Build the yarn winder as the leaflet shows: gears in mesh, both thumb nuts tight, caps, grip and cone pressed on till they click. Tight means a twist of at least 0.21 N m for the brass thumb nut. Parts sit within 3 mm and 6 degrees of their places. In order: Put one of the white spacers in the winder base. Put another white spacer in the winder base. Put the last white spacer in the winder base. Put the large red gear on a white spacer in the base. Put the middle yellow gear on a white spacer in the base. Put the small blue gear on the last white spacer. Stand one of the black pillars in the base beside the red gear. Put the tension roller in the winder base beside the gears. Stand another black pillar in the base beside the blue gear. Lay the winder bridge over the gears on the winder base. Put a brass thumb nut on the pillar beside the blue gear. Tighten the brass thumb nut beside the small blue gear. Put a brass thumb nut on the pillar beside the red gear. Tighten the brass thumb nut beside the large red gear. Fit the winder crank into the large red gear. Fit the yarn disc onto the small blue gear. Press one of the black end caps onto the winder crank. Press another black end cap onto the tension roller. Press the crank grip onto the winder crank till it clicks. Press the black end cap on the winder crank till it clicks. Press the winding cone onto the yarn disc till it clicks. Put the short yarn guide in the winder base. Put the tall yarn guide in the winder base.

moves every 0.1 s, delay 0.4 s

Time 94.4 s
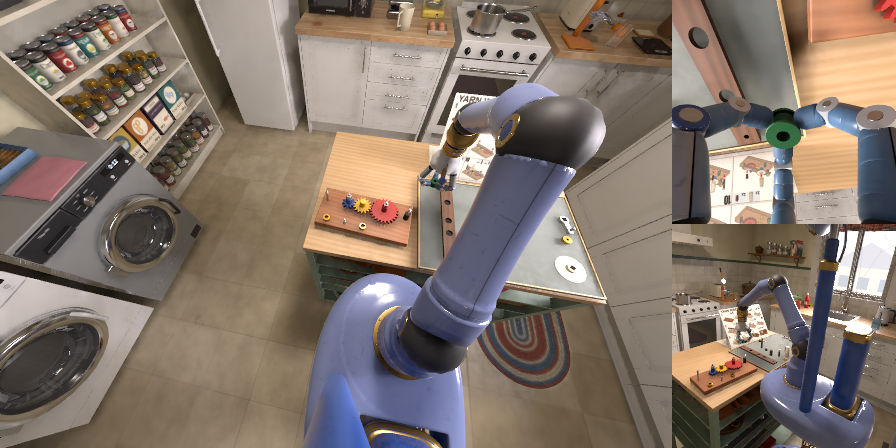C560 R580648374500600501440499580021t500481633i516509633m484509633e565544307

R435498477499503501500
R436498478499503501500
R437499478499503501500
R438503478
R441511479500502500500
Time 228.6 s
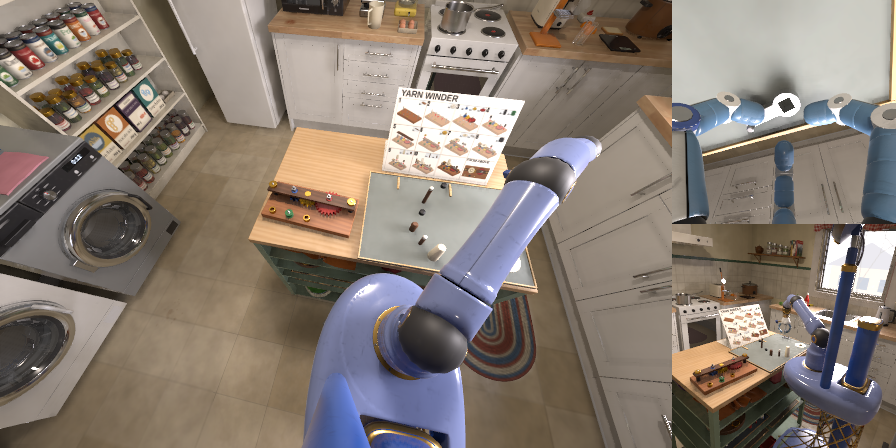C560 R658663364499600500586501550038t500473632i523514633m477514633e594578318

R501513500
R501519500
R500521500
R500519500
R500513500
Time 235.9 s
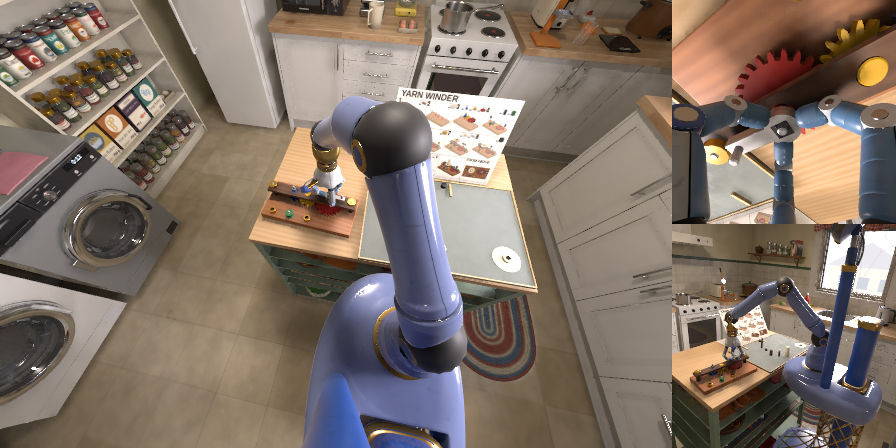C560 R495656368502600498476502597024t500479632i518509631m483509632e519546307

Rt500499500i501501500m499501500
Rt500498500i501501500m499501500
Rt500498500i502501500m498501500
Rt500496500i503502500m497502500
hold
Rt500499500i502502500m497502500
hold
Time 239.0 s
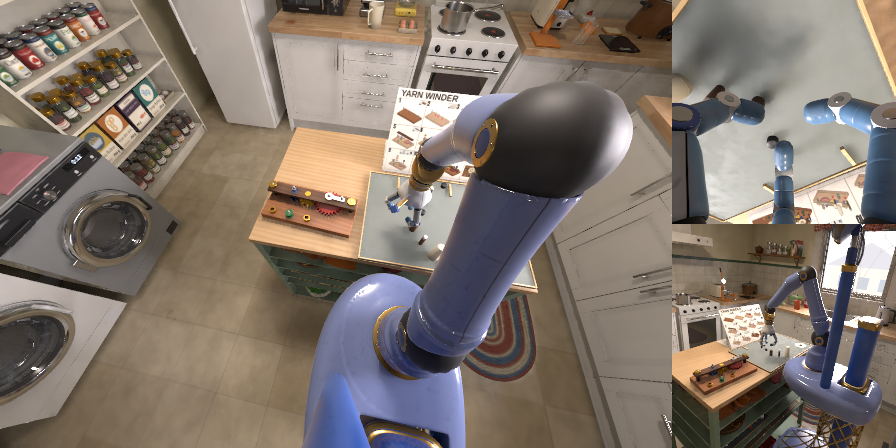C560 R559650346499600500479500598038t500473633i524513633m477513632e545531289

R560506480500502499500
R560506479
R561506479499501499500
R561506479499502499500
R560507480
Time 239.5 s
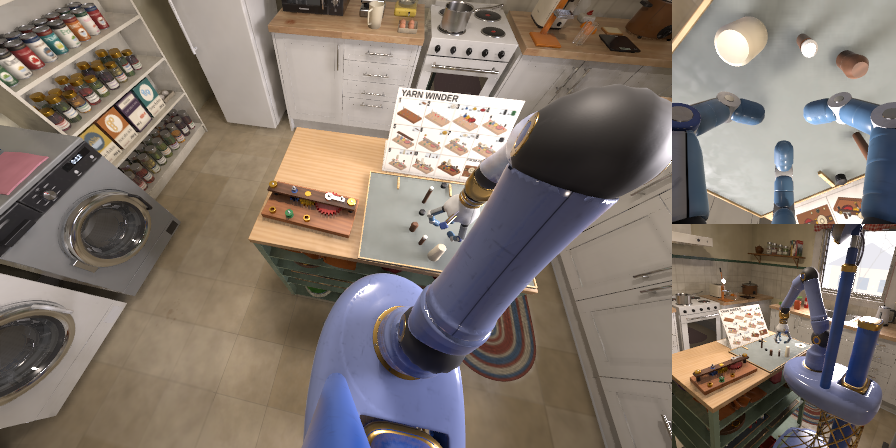C560 R591654336499600501481499598038t500473633i524513633m477513632e556532290

R559508480500501499500
R557509480500501499500
R551510482500502499500
R537511487
R523511493
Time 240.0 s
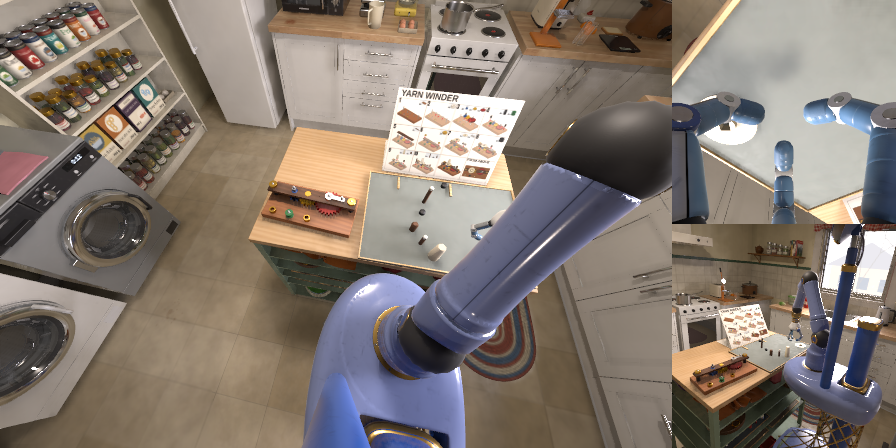C560 R622657325499600500484500599038t500473633i524513633m477513632e571538293

R511507497
hold
R500500500
hold
R500501500
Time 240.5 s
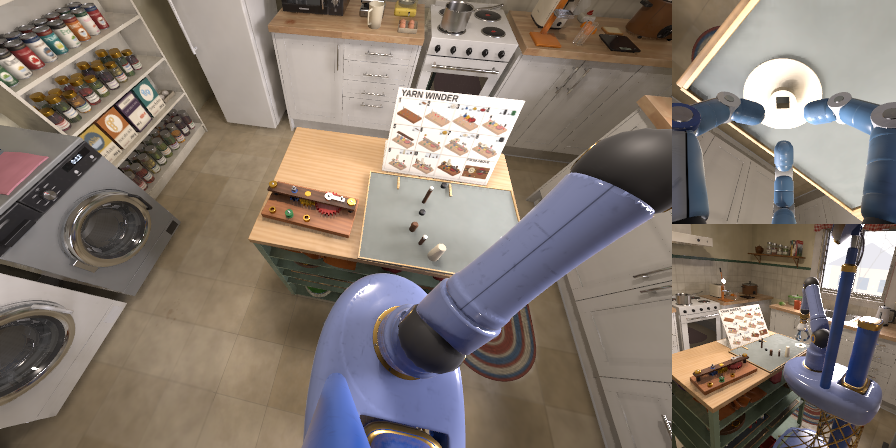C560 R642662318499600500485500599038t500473633i524513633m477513632e585546295

R499506501
R499512501
R499518501500499500500
R499521500
R499518500
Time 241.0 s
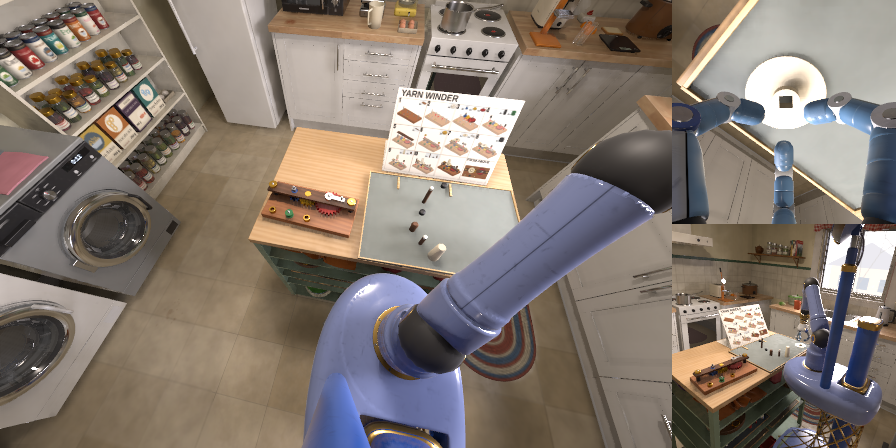C560 R643663318500600500485500599038t500473633i524513633m477513632e586546295

R500513500
R500507500
hold
hold
Rt500503500i497499500m502499500
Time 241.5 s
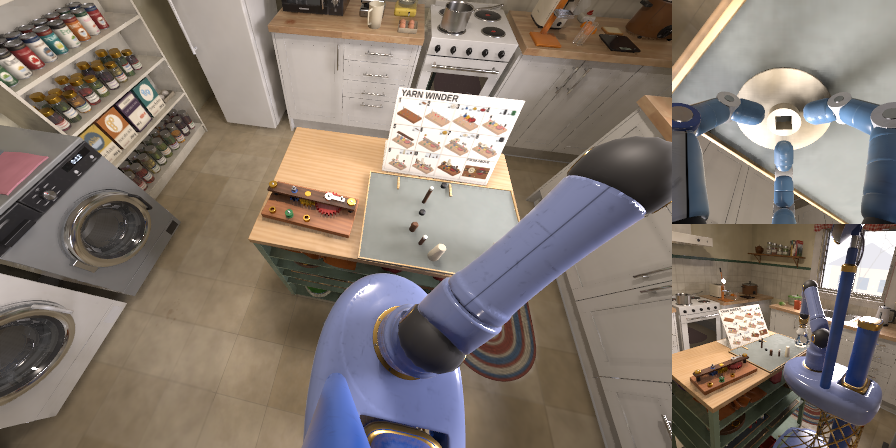C560 R642672318500600500485500599038t500473633i524513633m477513632e590550297

Rt500505500i495498500m504498500
Rt500505500
Rt500504500i496498500m504498500
Rt500503500i496497500m504498500
Rt500498500i500499500m504498500
Rt500502498i495497497m504497497
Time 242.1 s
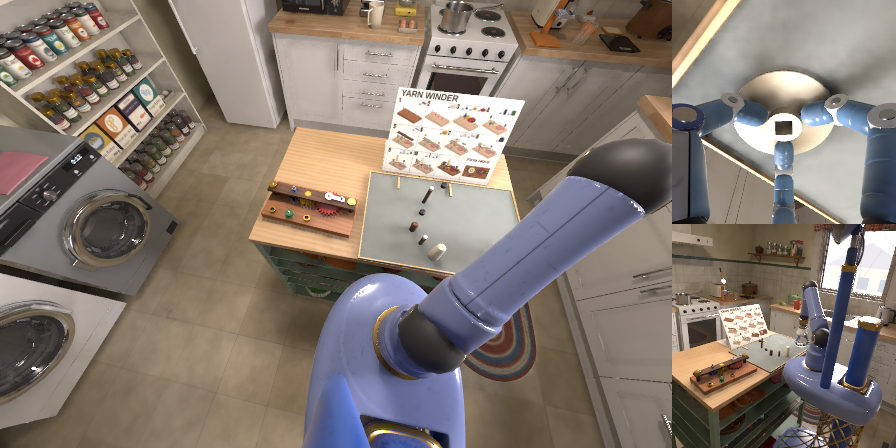C560 R642673318500600500485500599031t500477633i520512633m479512632e591551298

Rt500509493i486492490m513492490
Rt500516489i478488482m520489483
Rt500514491i481490485m518490486
Ri481490486
hold
hold
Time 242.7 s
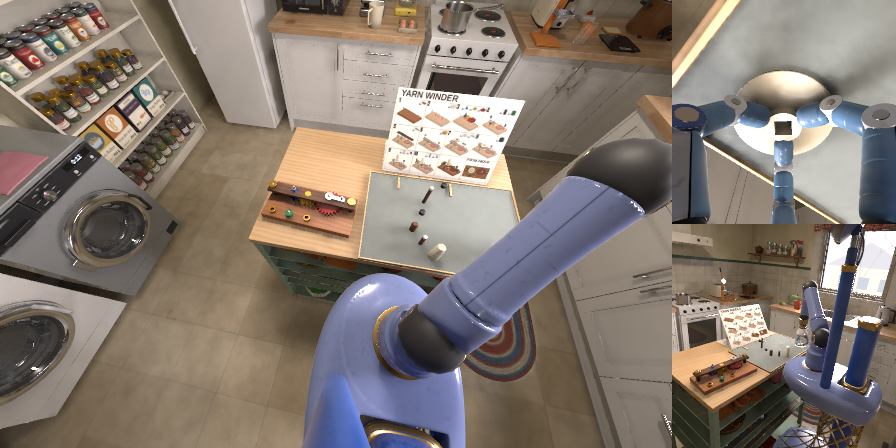C560 R642673318500600500485500599025t500479632i518510632m482510632e590551298

R500489500
R498478501
R488464504500499500500
R477457507500497500500
R462461512500496500500t500514491i480489485m519489486
R449471517500495500500t500516490i479487482m521488483
R440482520500494501500
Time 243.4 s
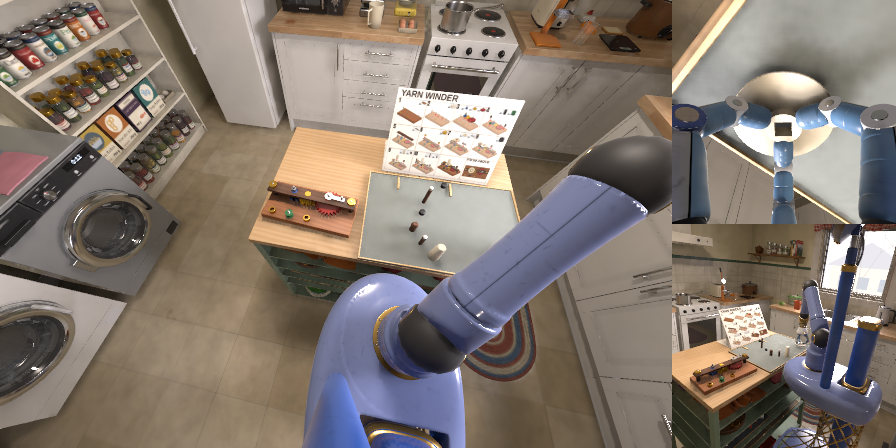C560 R642669319500600500485500599024t500479631i517510632m482510631e588549296

R437489521500493501500
R437494521499493501500e467488495
R436496521499493501500
R435496521500494501500
R436496520500494501500
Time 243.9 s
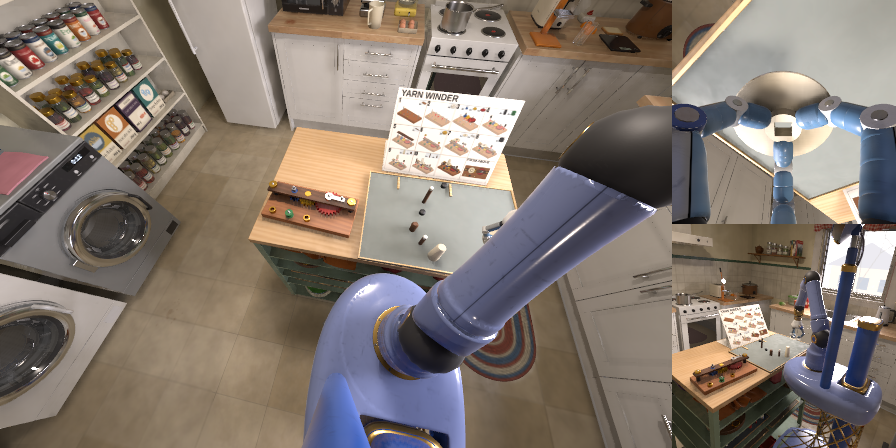C560 R621652325501600501477499597024t500479632i517510631m482509631e570536290

R437496520500494501500
R437496521500493501500
R437496521500493501500
R437496521500493501500
R436496521500494501500
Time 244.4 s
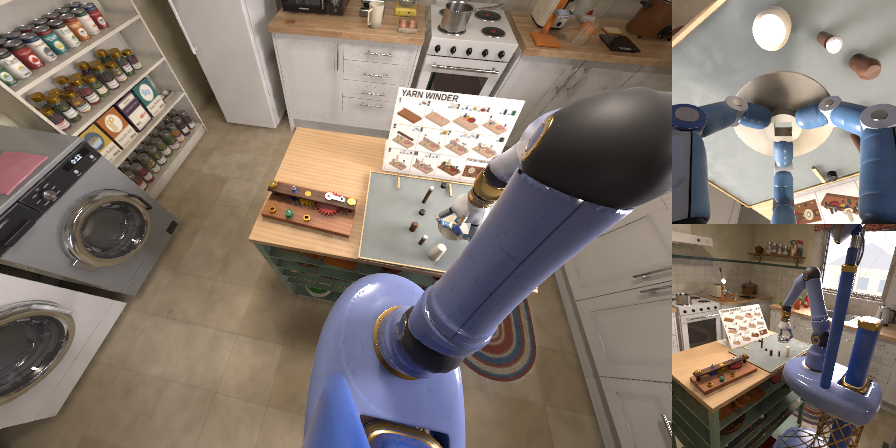C560 R588650336501600500466500594024t500479632i517510631m482509631e555531286

R437496521500494501500
R436496521500493501500
R436496521500493501500
R437497521500493501500
R438497521501494501500
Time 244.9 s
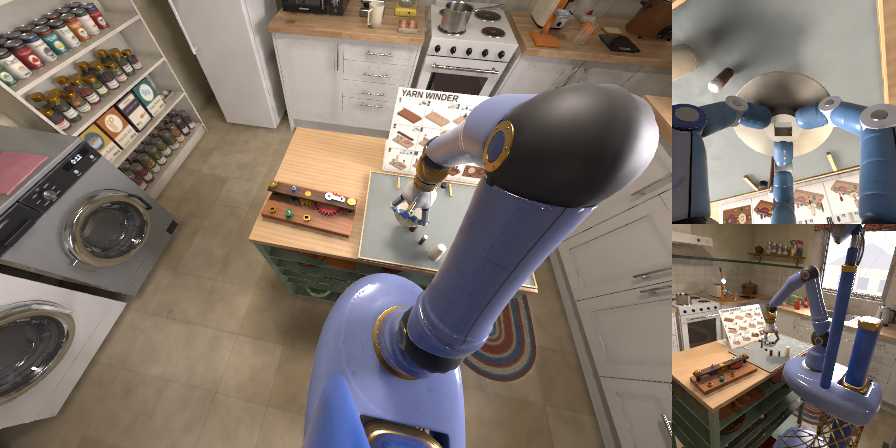C560 R555648346501600500455500590024t500479632i517510631m482509631e546530286

R438496521501494501500
R437496521500493501500
R437496521500493501500e473515518
R437496521501494501500
R437496521501494501500
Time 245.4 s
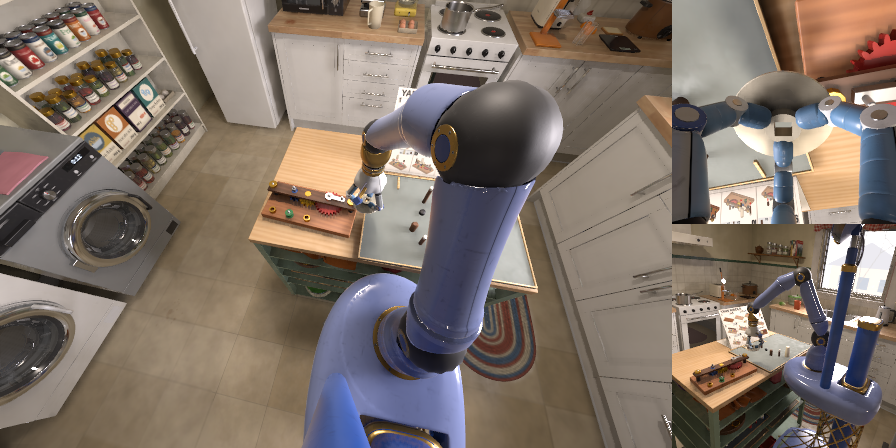C560 R522646357501600500445501584024t500479632i517510631m482509631e536534294

R438497521501493501500
R440499520501493501500
R445502518501494501500
R459506514501496501500
R474508509
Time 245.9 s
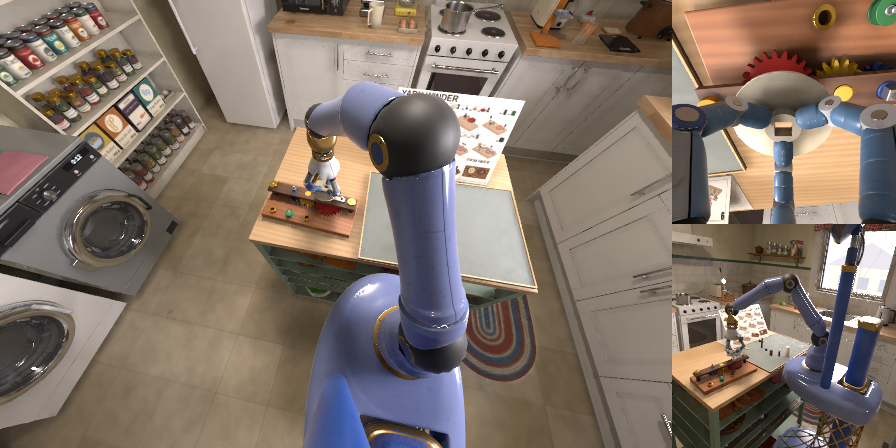C560 R489644367501600500436501577024t500479632i517510631m482509631e522543304

R488506505501499500500
R497502502
hold
R501499500500500501500
hold
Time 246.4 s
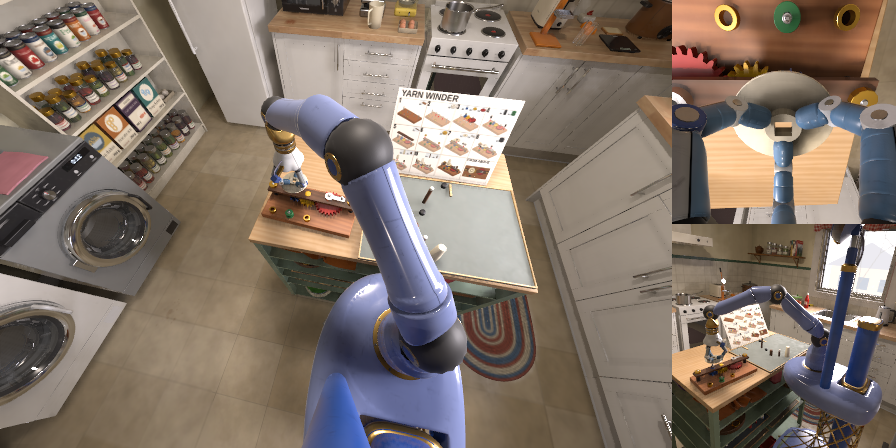C560 R465646375500600500430500571024t500479632i517509631m482509631e510556312

R501501500
R501508501499500500500
R500515502498499500500
R500518502
R500516501
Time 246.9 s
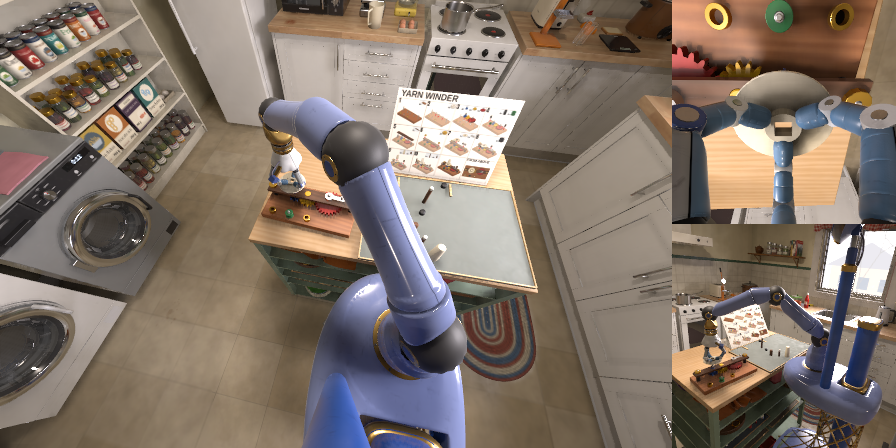C560 R464646375500600500429500571024t500479632i517509631m482509631e509557313

R500512499
R500508499
R500504500
hold
hold
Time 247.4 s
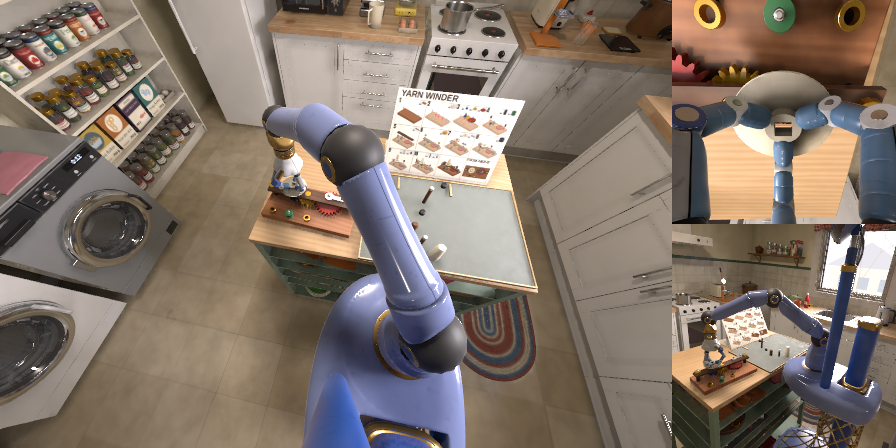C560 R464653376500600498429501570024t500479632i517509631m482509631e508560315

hold
hold
R500503500500501500500
R500506500500502500500
R500505500
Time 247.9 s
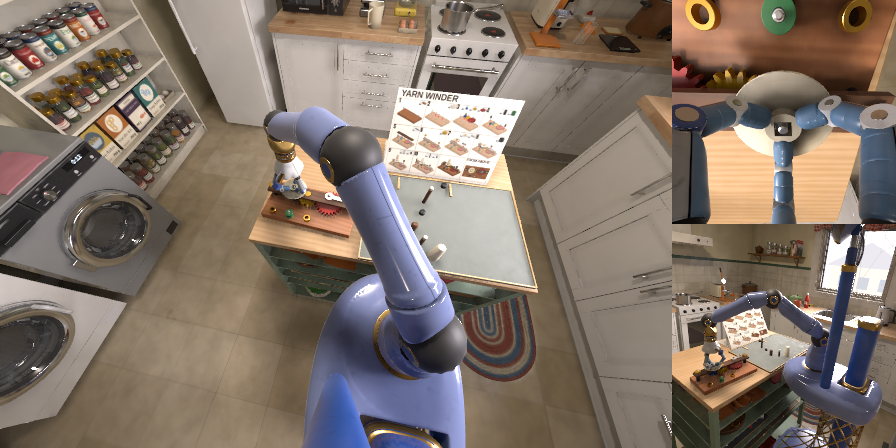C560 R464655376500600498429501570024t500479632i517509631m482509631e508561316

Rt500513493i483490488m516491489
Rt500504498i494496497m506496497
Rt500499500i500500501m500500501
Rt500499500i501501500m499501500
Rt500498500i501501500m498501500
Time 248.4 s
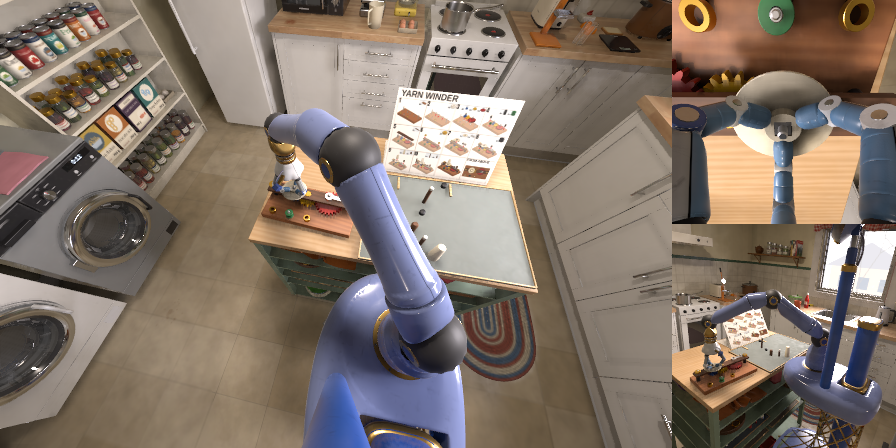C560 R464657376500600498430501571024t500479632i517509631m482509631e507562316

Rt500498499i502501499m498501499
Rt500496499i503502499m497502499
hold
Rt500498500i503502500m498501500
Rt500500501i502501501m499501501
Rt500500501i501501501
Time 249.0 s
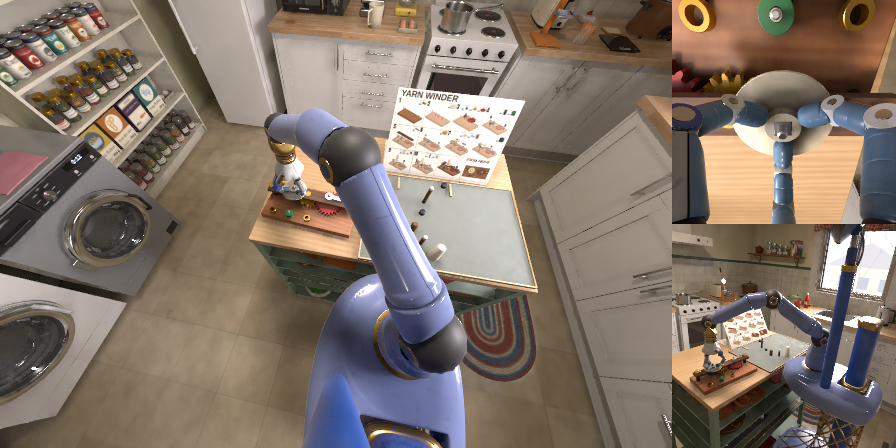C560 R464657376500600498430501571030t500476632i520511632m480511631e507562316

Rm499501501
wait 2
R501491500501501500500t500501500
R504481500502501500500t500506497i492496496m508496496
R517475501502502500500t500512494i485491491m515492491
R533476504500503500500t500515492i481489487m519489487
R550483506500505500500t500497502i503501503m497502503
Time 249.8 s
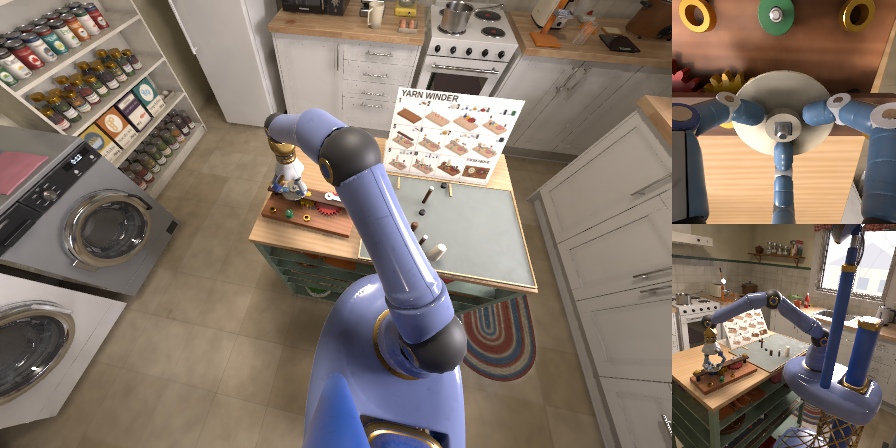C560 R464657376500600498430501571036t500474632i523513632m477513632e507562316

R561491507500506500500t500493506i510506508m490506508
R566497507499506500500
R565501508499506499500
R565503509500507499500
R565502508500507499500
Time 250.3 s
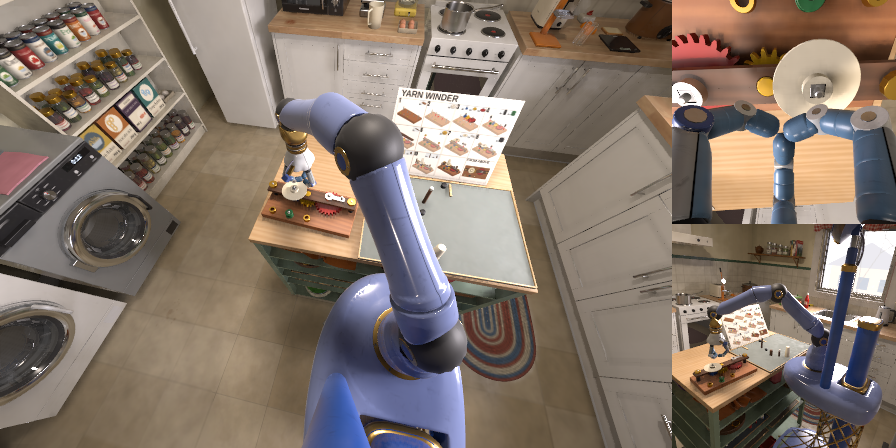C560 R476647378500600501433499575006t500486626i508505624m492505624e515553312

R566502508500507500500
R566503508500507500500
R566503508499507500500
R566503508500507499500
R565503508500507499500
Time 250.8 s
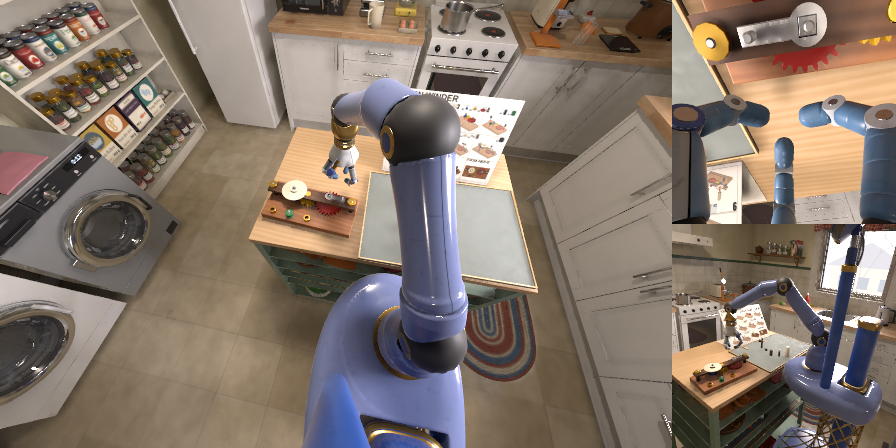C560 R507647382500600501442499581029t500478633i519511632m480511632e530547312

R565503507500506499500
R566503508500506500500e523509509
R566503508500507500500
R565502508500507499500
R565503507500507499500
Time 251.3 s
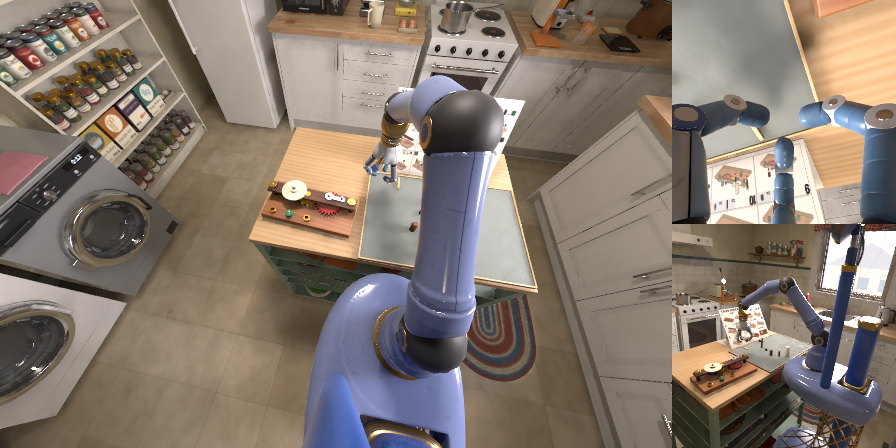C560 R541648386500600500452500588029t500478633i520511633m480512632e544547314

R565505508501507499500
R564509508501506500500
R559516507501506500500
R551523506500505499500
R532525504500503499500
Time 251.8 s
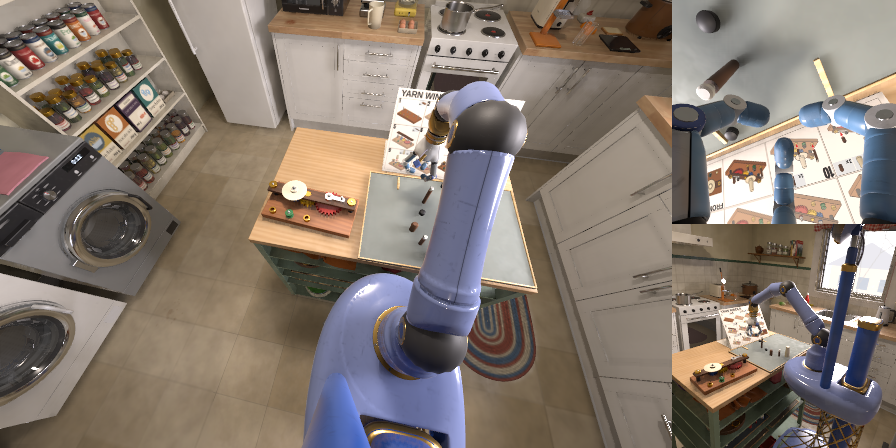C560 R579650391500600499464501593029t500478633i520511633m480512632e558554320

R516523502
R504514501
R501505500501501499500
hold
hold
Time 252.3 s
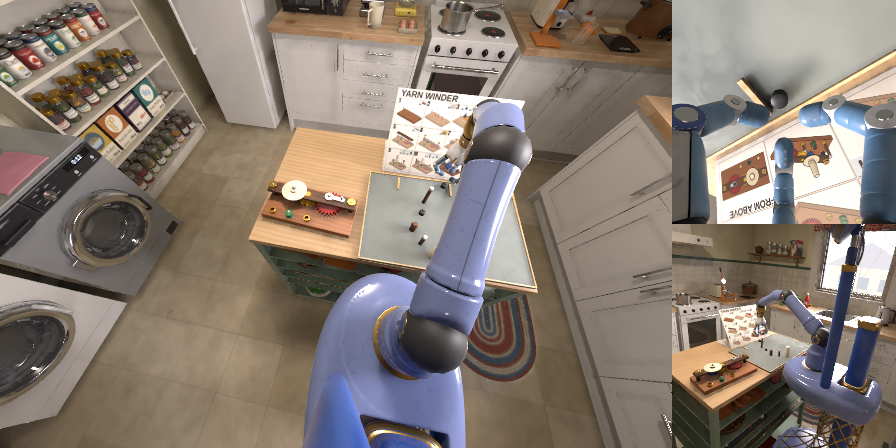C560 R606659394500600499473501596029t500478633i520511633m480512632e572569326

R500505501
R501512501
R501519501
R501521501
R500519500
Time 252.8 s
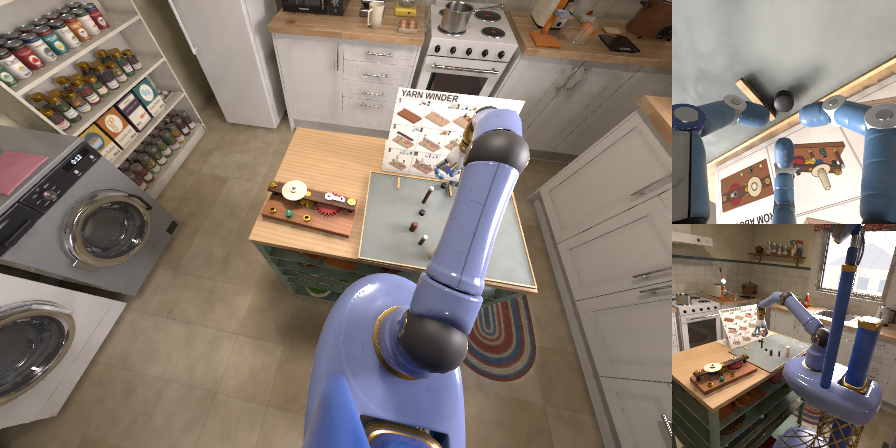C560 R608663394500600500474500597029t500478633i520511633m480512632e573571327

R500513500
R500506499
R500502500
R500500500
Rt500503500i498499500m502499500
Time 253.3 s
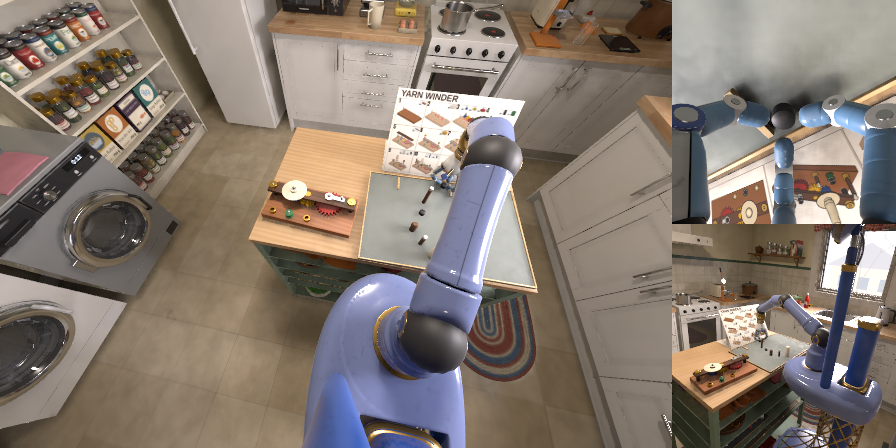C560 R608671395500600500474500597029t500478633i520511633m480512632e574575329

Rt500506500i496497500m504498500
hold
Rt500504500i496497500m504498500
Rt500503500i496498500m504497500
Rt500499500i499500500m501499500
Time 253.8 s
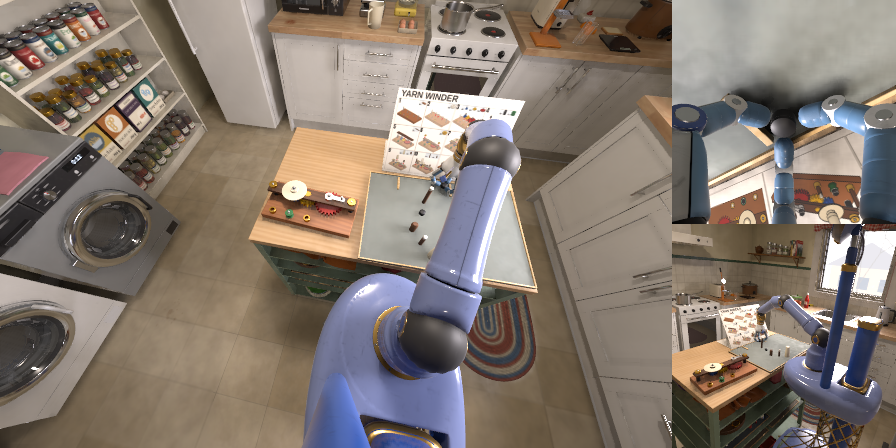C560 R608673395500600500474500597029t500478633i519511633m480511632e574576329

Rt500505496i491495494m508495495
R500500500500499501500t500512491i483490486m516491487
Rt500517487i478487480m522488480
R500500500500500500500
Rm521489482
hold
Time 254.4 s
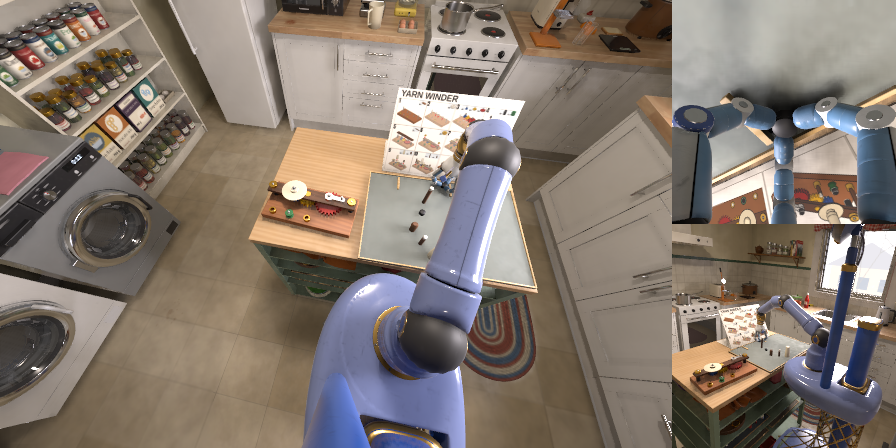C560 R608673395500600500474500597018t500484633i515508633m485509633e574576329

hold
R500490500
R500482500
R500477499
R500479499
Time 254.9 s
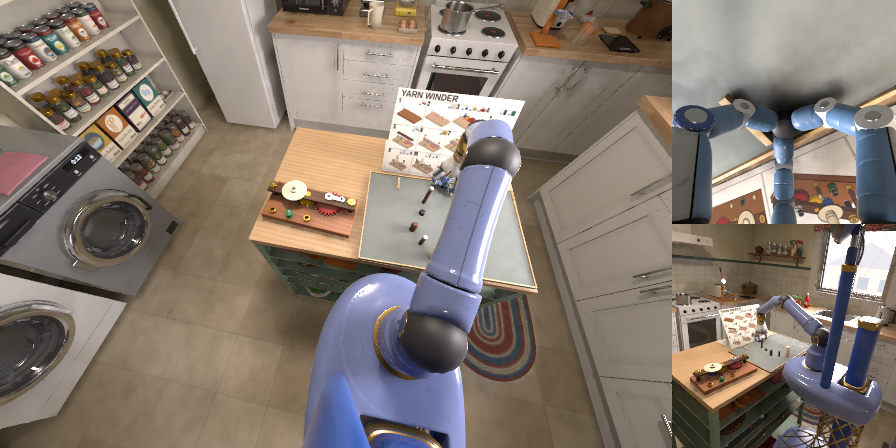C560 R608674395500600500474500597016t500485632i514508632m486508631e574576329

R500487500
R500495500
hold
hold
B500503500
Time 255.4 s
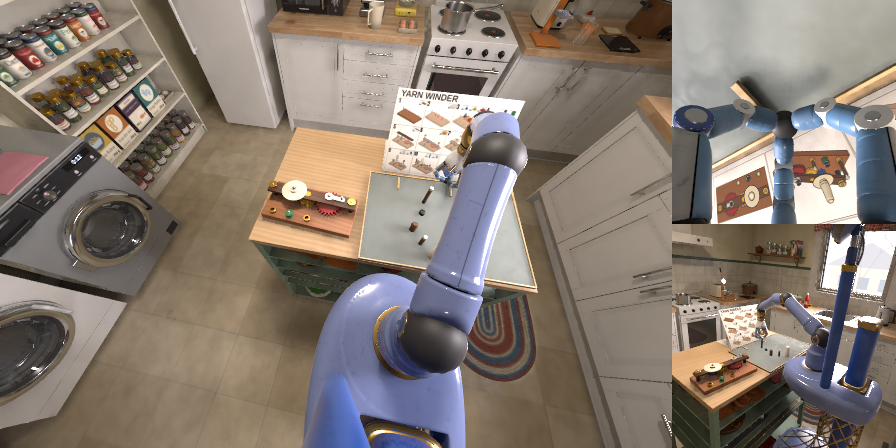C560 R608666395500600500474500597016t500485632i514508632m486508631e574572327

B500512500
B500525500
B501537500
B501544500
B501547499
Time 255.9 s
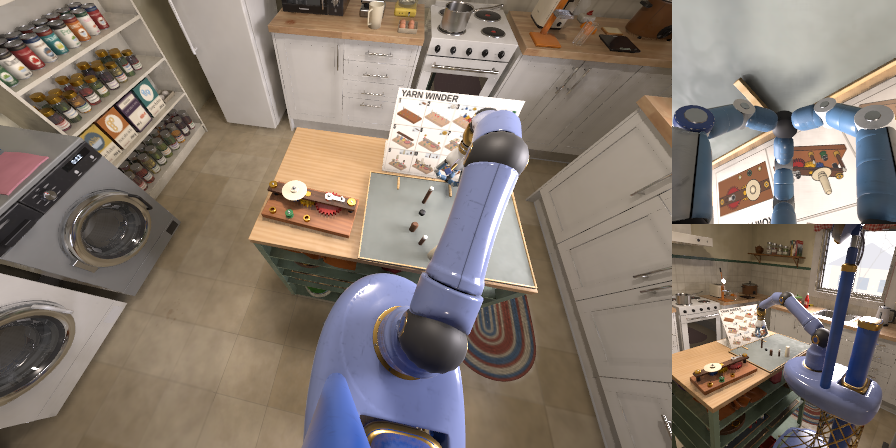C560 R608664395500600500474500597016t500485632i514508632m486508631e573572327

B500544499
B500537500
B500525500
B501512500
R502500500
